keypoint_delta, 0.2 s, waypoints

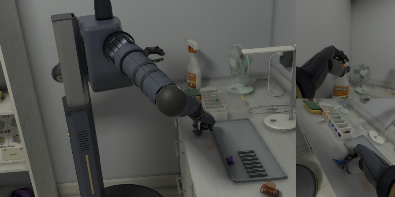R 159 737 1329, -15 97 21, 81 0 58, 0, tips 15 36 124, 16 55 126, 7 44 68, -10 41 61, -21 41 55. L 28 521 1758, 98 13 -16, -20 86 -48, 15, tips 15 -32 124, 21 -62 125, 4 -62 125, -13 -62 121, -28 -64 109. Base. Camera 753, -3 39 92, 100 8 0

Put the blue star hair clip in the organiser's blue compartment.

R500499500t501502499i501498499m500500500r500500500l500499500 L500500500499504498501496502t501500500m500500500l500500500 B500500500
